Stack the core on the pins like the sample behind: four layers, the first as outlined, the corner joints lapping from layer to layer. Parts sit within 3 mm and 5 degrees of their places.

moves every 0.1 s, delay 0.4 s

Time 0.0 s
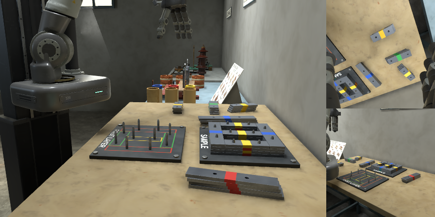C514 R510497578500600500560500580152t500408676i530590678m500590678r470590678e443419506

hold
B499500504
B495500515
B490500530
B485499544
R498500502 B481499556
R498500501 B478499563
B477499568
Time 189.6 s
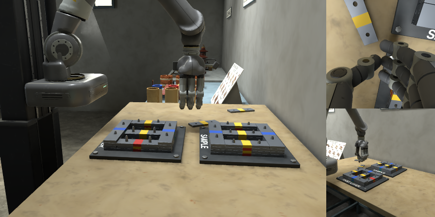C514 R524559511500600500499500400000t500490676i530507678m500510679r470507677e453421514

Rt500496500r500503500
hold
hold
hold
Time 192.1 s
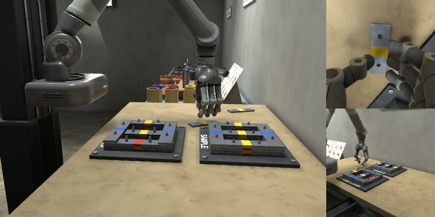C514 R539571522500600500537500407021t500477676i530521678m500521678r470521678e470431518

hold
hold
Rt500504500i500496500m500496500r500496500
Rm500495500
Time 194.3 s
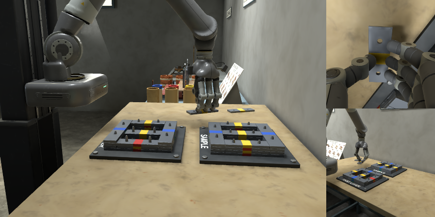C514 R535561518501600500533500406015t500480676i530519678m500519678r470519678e461425516

R456499460500511500500
R456499460500511500500
R456499460500511501500
R457499461500511501500
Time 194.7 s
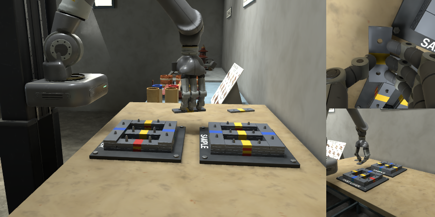C514 R518559503501600500518500402015t500480676i530519678m500519678r470519678e448419510

R459499463500510501500
R463499467499509501500
R471500474499508501500
R480500481500506501500
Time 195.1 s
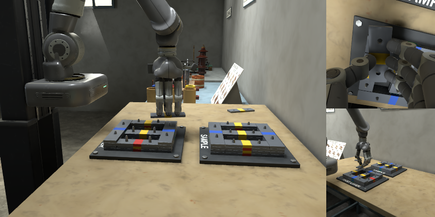C514 R498559486501600501501501400015t500480676i530519678m500519678r470519678e435415505

R489503488
R495505495499501501500
R499503498
hold
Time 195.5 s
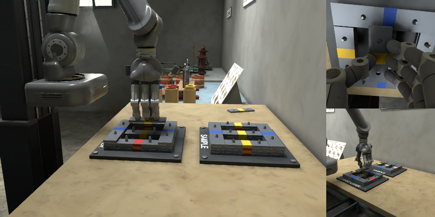C514 R484559474501600501489501401015t500480676i530519678m500519678r470519678e428413503

hold
hold
R500501501
R499503501
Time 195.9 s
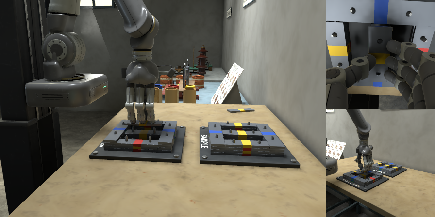C514 R483560473500600500488500401015t500480676i530519678m500519678r470519678e429413502

R499505500
R500507500
R500511500
R500513500
R500510500
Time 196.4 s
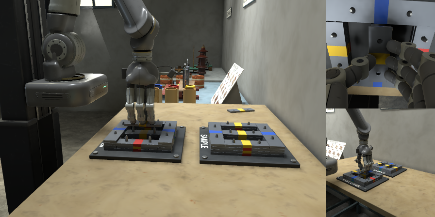C514 R483562473500600500488500401015t500480676i530519678m500519678r470519678e431414502

R500505500
hold
hold
Rt500519492i500490496m500490496r500490496
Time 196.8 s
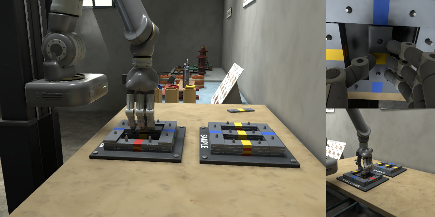C514 R483567473500600500488500401015t500480676i530519678m500519678r470519678e437415501

Rt500510496i500495498m500495498r500495498
Rt500501499i500500499m500500499r500500499
R499499501t500497500i500502500m500502500r500502500
R499494501i500503500m500503500r500503500
R500488501
R503484503500499499500i500501500m500501500r500501500
R508483507
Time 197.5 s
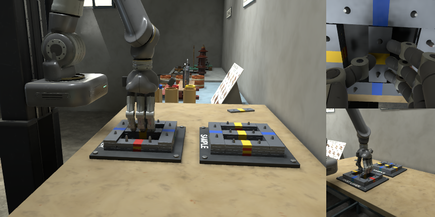C514 R483567473500600500488500401016t500480676i530519678m500519678r470519678e437415501

R517489516500499500500
R526497525500498501500
R534501533500497501500
R541500538500496500500
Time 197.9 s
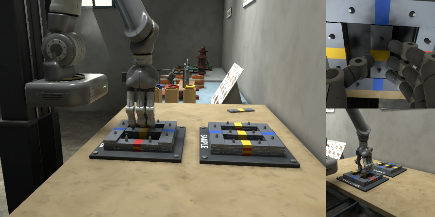C514 R484562474501600500489500401021t500477676i530521678m500521678r470521678e430414503

R543499542501496500500
R544500543501496499500
R544500543501497499500
R544500543500497499500
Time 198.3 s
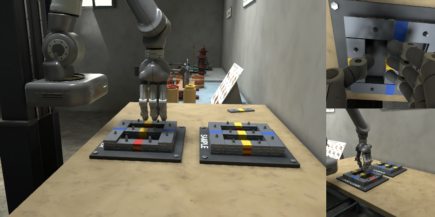C514 R497560486500600500492500400021t500477676i530521678m500521678r470521678e438415506

R545500542500496499500
R545500543501496500500
R544500542501496500500
R544500542501496499500
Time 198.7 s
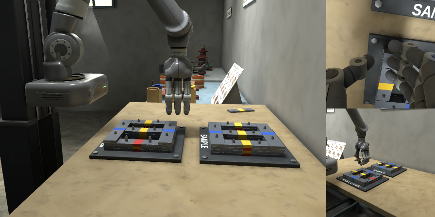C514 R517560505500600500497500400021t500477676i530521678m500521678r470521678e451420512

R544500543501496499500
R544500543500496499500
R544500543500496499500
R544500542501497499500
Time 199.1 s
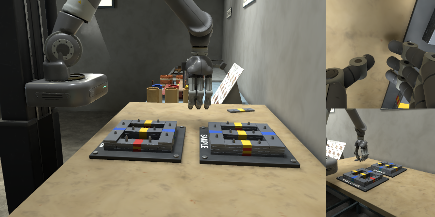C514 R537560523499600500504500400021t500477676i530521678m500521678r470521678e464427520

R545500541501497499500
R544500542500496499500
R541500540500496499500
R539500538501497499500
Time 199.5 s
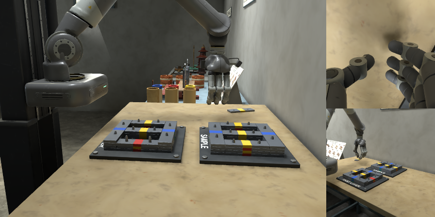C514 R557560543499600500510500400021t500477676i530521678m500521678r470521678e477439529

R536501533501497499500
R532502529500497499500
R525509523
R517517515501499498500
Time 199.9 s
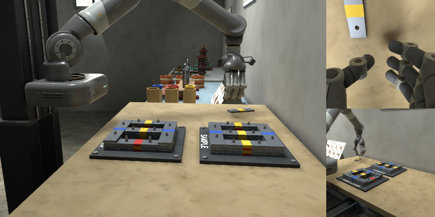C514 R576560561499600500515500401021t500477676i530521678m500521678r470521678e489457537

R509519507
R504515502
R501509500
R500504500
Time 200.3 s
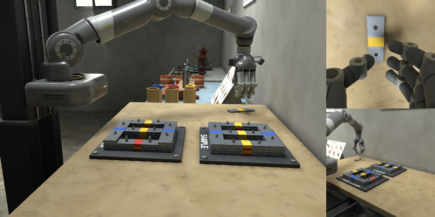C514 R588563572499600499518500402021t500477676i530521678m500521678r470521678e498476542

hold
hold
R500500500500499500500
R498502499500498500500
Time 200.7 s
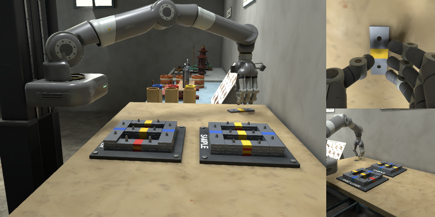C514 R590569573500600500519500402021t500477676i530521678m500521678r470521678e498478542

R497506499500497500500
R497512500
R499517500500499500500
R500515500
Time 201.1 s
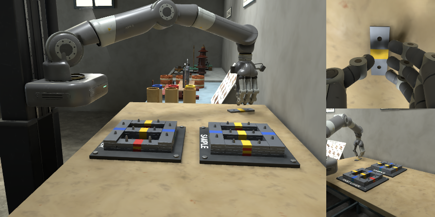C514 R590569573501600500520500402021t500477676i530521678m500521678r470521678e498478542

R500510499
hold
R499501500
hold
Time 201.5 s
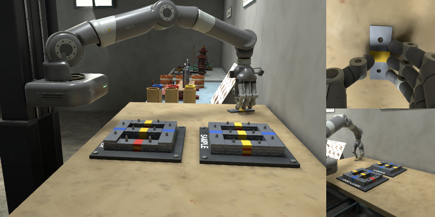C514 R589576573500600500522500403021t500477676i530521678m500521678r470521678e499480543

hold
Rt500505500i500495500m500495500r500495500
hold
Rt500505500i500495500m500495500r500495500
R500502500t500501500i500500499m500494500r500494500
Ri500501500m500499500r500494500
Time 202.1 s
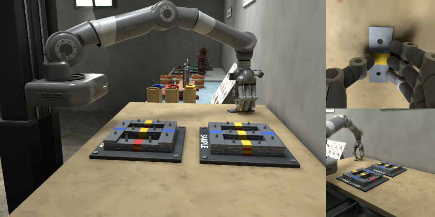C514 R589576573501600500522500402021t500477676i530521678m500521678r470521678e499480543

Rt500509497i500495498m500496498r500496498
Rt500517493i500491497m500492496r500493496
Rt500524489i500488496m500489495r500489495
Rt500523490
hold
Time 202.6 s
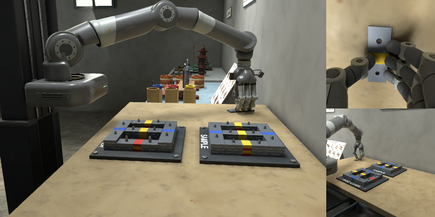C514 R589576573500600500522500402015t500478677i530518678m500517679r470516679e499480543

hold
R500496500
R499488500
R499473498
R496462495
R489463488
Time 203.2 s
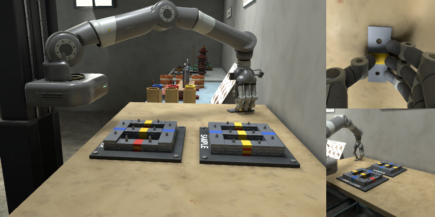C514 R589576573501600500522500403015t500479676i530518678m500517678r470517678e499480543

R482472480500501500500
R475483470500503501500
R469493463500503501500
R465498458500503500500e477457477
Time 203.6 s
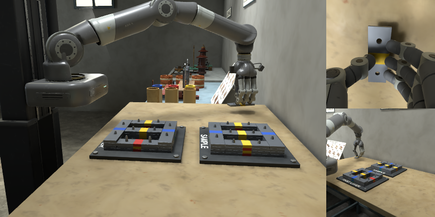C514 R588564572501600500522500403015t500479676i530518678m500517678r470517678e495469541

R461498455500504500500
R459498453500504501500
R459499452499504501500
R459499453499504501500
